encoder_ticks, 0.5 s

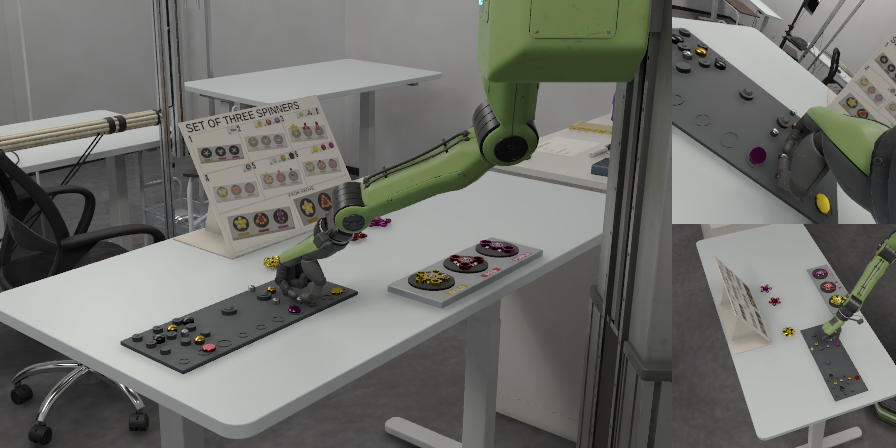R joints -11 27 74 -35 48, 378 -422 9, 0 0 -100, 81 -59 0, 2, tips 18 34 106, 19 57 108, 7 44 71, -10 40 63. Torso joints 907. Camera 283 1114 668, 2 -95 -32, -100 -2 0
1927,2355,2887,1650,2594,2,18,34,106,19,57,108,7,44,71,-10,40,63,907

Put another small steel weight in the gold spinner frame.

1875,2394,2993,1563,2679,0,19,43,101,21,47,103,7,44,65,-10,40,58,907
